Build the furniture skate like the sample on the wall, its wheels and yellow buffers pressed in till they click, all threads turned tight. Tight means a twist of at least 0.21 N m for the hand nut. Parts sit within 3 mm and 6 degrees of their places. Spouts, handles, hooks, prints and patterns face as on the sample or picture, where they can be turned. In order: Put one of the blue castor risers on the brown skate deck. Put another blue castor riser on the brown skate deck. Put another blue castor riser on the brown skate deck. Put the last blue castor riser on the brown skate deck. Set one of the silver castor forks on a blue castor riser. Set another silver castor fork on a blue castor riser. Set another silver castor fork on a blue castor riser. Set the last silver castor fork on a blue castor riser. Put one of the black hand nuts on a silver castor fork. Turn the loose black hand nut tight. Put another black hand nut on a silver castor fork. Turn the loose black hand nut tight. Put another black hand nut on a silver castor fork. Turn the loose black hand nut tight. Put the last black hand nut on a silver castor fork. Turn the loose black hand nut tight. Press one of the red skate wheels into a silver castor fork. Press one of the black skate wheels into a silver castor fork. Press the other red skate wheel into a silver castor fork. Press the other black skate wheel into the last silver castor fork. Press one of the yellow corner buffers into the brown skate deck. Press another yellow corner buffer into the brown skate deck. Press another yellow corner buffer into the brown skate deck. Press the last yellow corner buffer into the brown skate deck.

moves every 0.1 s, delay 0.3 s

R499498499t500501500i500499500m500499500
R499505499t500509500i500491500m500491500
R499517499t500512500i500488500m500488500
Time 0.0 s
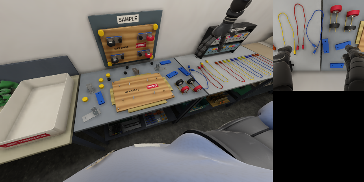C553 R639591414500600499402500478152t500408677i515590678m485590678e658476308

R499524498t500511500i500489500m500489500
R499524498t500509499i500490499m500490499
R499515499t500507499i500489499m500489499
R499505498t500506500i500489500m500489500
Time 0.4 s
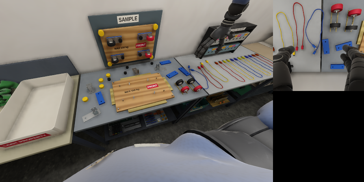C553 R639596414500600499402500478139t500418677i515580679m485580679e659478309

R499499498t500506500i500488500m500488500
Rt500507500i500488500m500488500
Rt500508500i500488500m500488500
Rt500508500i500488500m500488500
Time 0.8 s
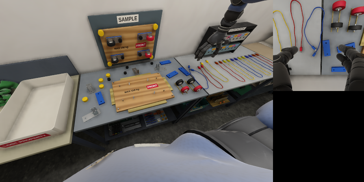C553 R638602413500600499402500478118t500427677i515567678m485567678e660481310

Rt500509500i500488500m500488500
R499497498t500509500i500488500m500488500
R499496498t500509500i500495500m500495500
Rt500509500i500496500m500496500
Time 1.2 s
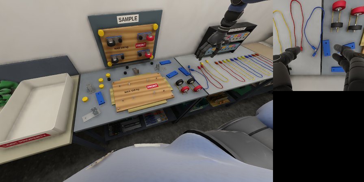C553 R639603414500600499402500478094t500436677i515553678m485553678e660482310

Rt500510500m500498500
Rt500500499i500499500m500499500
Rt500512498i500488498m500488498
Rt500505500i500499500m500499500
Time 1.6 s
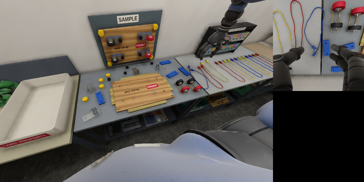C553 R639602413500600499402500478075t500447677i515545678m485545678e660481310

R499499499
Rt500500501e501501504
Re502499505
Re502498505
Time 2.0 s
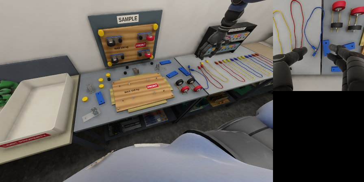C553 R639602413500600499402500478061t500456676i515539677m485539677e660481310

Re502498505
Re502496505
Re502495506
R499499498e502495506
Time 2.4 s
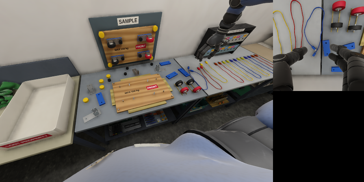C553 R638606413500600499402500478065t500455677i515543678m485543678e661483311

Re502495506
Re503494507
Re503493507
Re502493508
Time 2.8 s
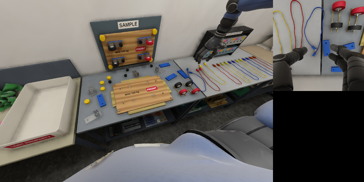C553 R638612413500600499402500478065t500455677i515543678m485543678e661486312

Re502493508
R499498499e502492508
Re501492508
Re501493508
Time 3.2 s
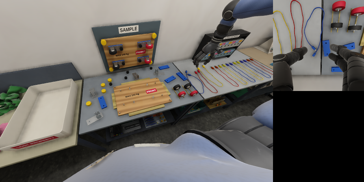C553 R638620413500600499402500478065t500455677i515543678m485543678e662490314

Re501493508
Re501492508
Re501492508
Re501492509
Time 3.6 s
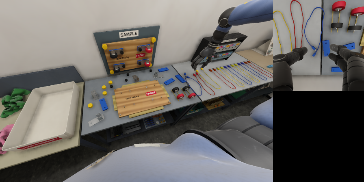C553 R638629413500600499402500478065t500455677i515543678m485543678e663494317

Re500492509
R499498499e500492509
Re500492509
Re499491509
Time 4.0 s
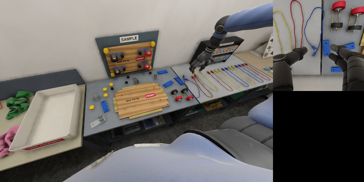C553 R638638413500600499402500478065t500455677i515543678m485543678e663498319

Re499492509
Re499492509
Re499492509
Re499492509
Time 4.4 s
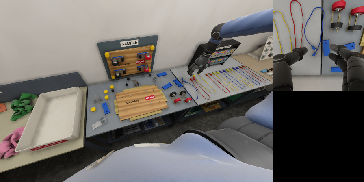C553 R638647413500600499402500478065t500455677i515543678m485543678e663502322

Re498492510
Re498493509
Re498496507
Re499497506
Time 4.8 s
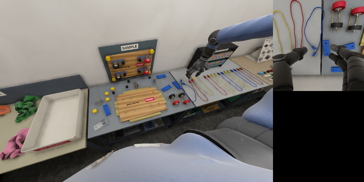C553 R638656413500600499402500478065t500455677i515543678m485543678e662507325

R499497499
Re498498506
hold
Re499499505
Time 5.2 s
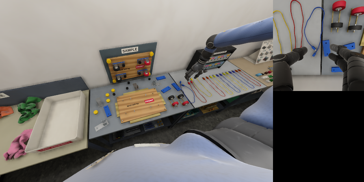C553 R638662413500600499402500478065t500455677i515543678m485543678e662509327

R500498498
hold
hold
hold
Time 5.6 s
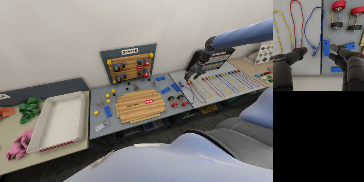C553 R638665413500600499402499478065t500455677i515543678m485543678e661511328

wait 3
R500497498
hold
R501497498500501499500
R502496497
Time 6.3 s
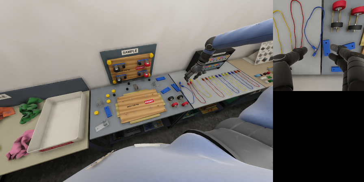C553 R638665413500600499402500478065t500455677i515543678m485543678e662510328

R502495497501501500500
R503496497501501500500
R504496496500502500500
R504495496500502499500e498499502
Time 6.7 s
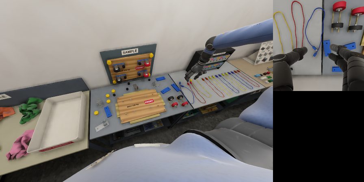C553 R639664412500600499402500479065t500455677i515543678m485543678e662510328

R505494496500502499500e498497501
R505494496500502499500e500499499
R506494495500502499500e501500498
R507494495501503499500e501499498
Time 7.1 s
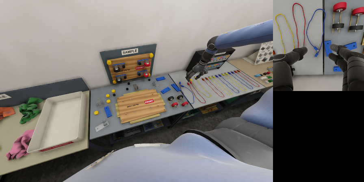C553 R641663412501600500402501482065t500455677i515543678m485543678e663510326

R507493495501503500500
R507494494500503500500
R508494494500503499500
R508493493500504499500e501499498
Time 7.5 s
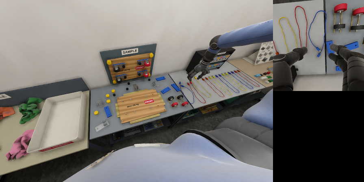C553 R644661410502600501401502486065t500455677i515543678m485543678e664508324

R509493492500504499500e502498496
R509493492501504499500e503499495
R509494491501504499500e503500495
R510494491500504499500
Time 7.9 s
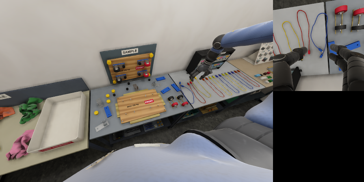C553 R648659408502600500400502491065t500455677i515543678m485543678e666507320

R510493491500504499500
R509493491500505499500e504500494
R509494490500505499500e503498494
R510494490501505499500e504500493
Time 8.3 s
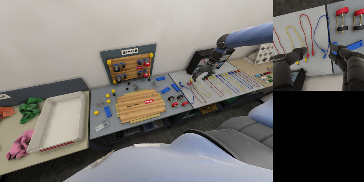C553 R653657405504600501400504497065t500455677i515543678m485543678e668506316

R510494490501505499500e505502492
R510494488500505500500e505502492
R509495487500505500500e505502492
R509495488500506500500
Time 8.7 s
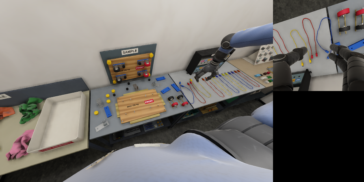C553 R657655401505600502400505505065t500455677i515543678m485543678e671504311

R509496488500506499500
R508496487500506499500
R507496487500506500500
R508497486500506500500e506503491
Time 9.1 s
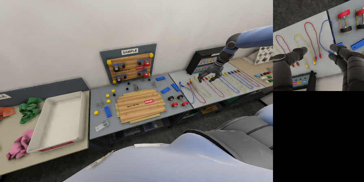C553 R662653397505600502401505513065t500455677i515543678m485543678e673504306

R508498486500506500500
R506498487500506500500
R505499486500506500500
R505499485500506500500
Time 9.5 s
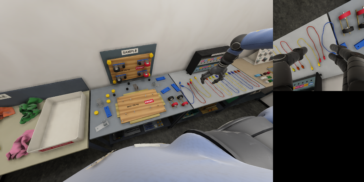C553 R666653391505600501403505522065t500455677i515543678m485543678e676505300

R504500486500506500500
R503501486500506501500e508512489
R503501486500506501500e509513487
R502502486500506500500e508512489
